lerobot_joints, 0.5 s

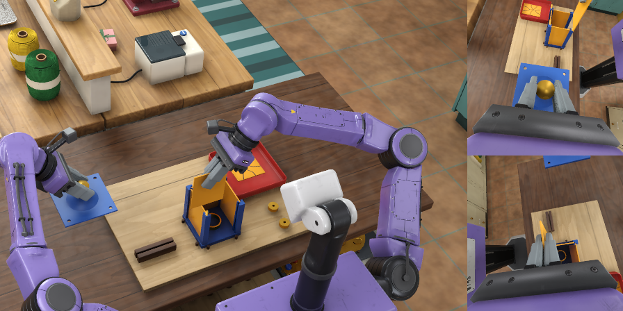R joints 128 34 82 98 116 79 -50, 441 24 249, 1 58 -81, 100 -1 1, 7. L joints 137 53 54 72 10 -114 143, 531 287 248, -2 -64 -77, -100 4 0, 33. Torso joints 640. Camera -581 657 1566, 58 -39 -71, -47 -88 10
{"right_j1.pos": 128.3, "right_j2.pos": 33.7, "right_j3.pos": 81.7, "right_j4.pos": 98.0, "right_j5.pos": 116.2, "right_j6.pos": 78.6, "right_j7.pos": -49.6, "right_grip.pos": 7, "left_j1.pos": 137.4, "left_j2.pos": 53.3, "left_j3.pos": 54.0, "left_j4.pos": 71.9, "left_j5.pos": 10.4, "left_j6.pos": -113.5, "left_j7.pos": 143.1, "left_grip.pos": 35, "t1.pos": 639.9}

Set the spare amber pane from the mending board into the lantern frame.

{"right_j1.pos": 127.7, "right_j2.pos": 42.7, "right_j3.pos": 80.1, "right_j4.pos": 105.4, "right_j5.pos": 114.7, "right_j6.pos": 79.2, "right_j7.pos": -52.1, "right_grip.pos": 0, "left_j1.pos": 137.5, "left_j2.pos": 53.4, "left_j3.pos": 54.0, "left_j4.pos": 72.1, "left_j5.pos": 10.4, "left_j6.pos": -113.5, "left_j7.pos": 143.2, "left_grip.pos": 16, "t1.pos": 640.0}
